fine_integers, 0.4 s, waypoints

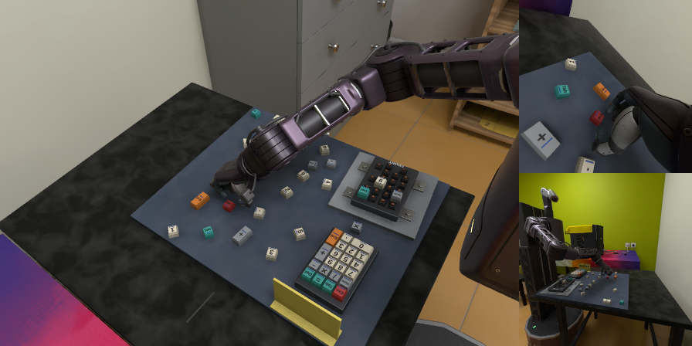R 524 -27 34, -2 1 -100, 100 3 -2, 16, tips 14 19 90, 14 59 91, 5 36 62, -8 34 55, -18 32 50. Base. Camera 152 353 665, 43 -54 -72, -82 -56 -6
52375,-2680,3382,-21719,-22470,115,1603,1355,1924,9028,1421,5940,9138,548,3633,6209,-850,3376,5522,-1778,3250,5006,0,0,0

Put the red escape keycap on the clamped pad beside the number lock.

53487,-2005,2633,-22552,-21736,18,1616,1353,1930,9027,1425,5927,9133,548,3631,6216,-859,3430,5496,-1750,3251,5011,5,0,1
